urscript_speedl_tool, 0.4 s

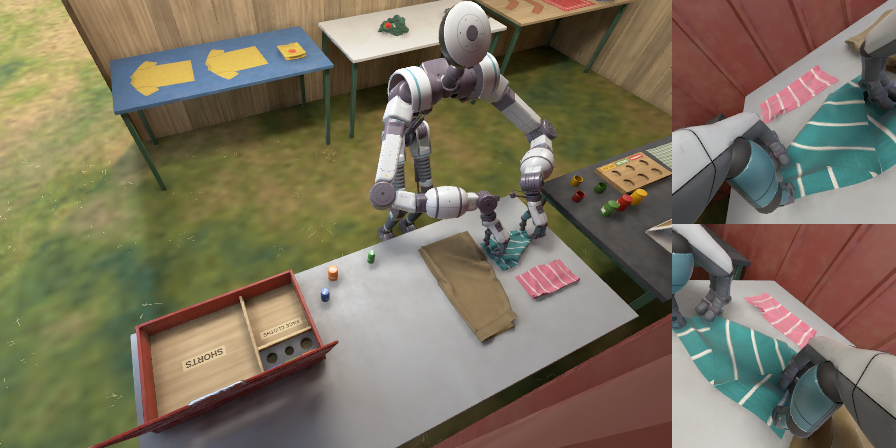R 733 1349 933, 0 100 0, 57 0 -82, 29, tips 22 34 152, 30 83 154, 6 84 154. L 930 1348 1019, 1 100 -2, -45 2 89, 29, tips 21 -33 153, 30 -83 154, 6 -84 154. Base. Camera 1369, 0 78 62, 100 0 0

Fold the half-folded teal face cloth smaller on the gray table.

speedl(in_tool([0.000, -0.002, 0.004, 0.00, 0.00, 0.00]), a=5) # right
rq_move(224) # right
set_thumb([-0.001, 0.002, 0.002]) # right
set_index([0.000, -0.006, -0.001]) # right
set_middle([0.000, -0.006, -0.001]) # right
speedl(in_tool([0.000, -0.001, -0.001, 0.00, 0.00, 0.00]), a=5) # left
rq_move(221) # left
set_thumb([0.001, -0.015, -0.004]) # left
set_index([0.000, 0.008, -0.002]) # left
set_middle([0.001, 0.003, -0.003]) # left
set_base([0.000, 0.000, 0.000])
